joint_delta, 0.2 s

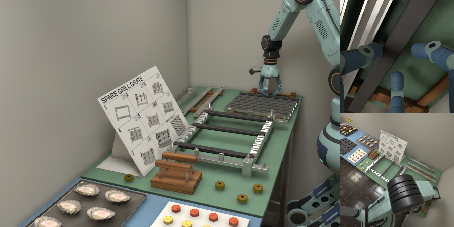R joints 55 21 116 15 40 43, 228 -345 38, 1 4 -100, -34 -94 -4, 40, tips 0 -28 147, 24 14 147, -24 14 147. Torso joints 230. Base. Camera 424 1450 664, 15 -91 -38, -99 -15 -4

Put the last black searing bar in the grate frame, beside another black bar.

R502507498502494496501t500500500i500500500m500500500
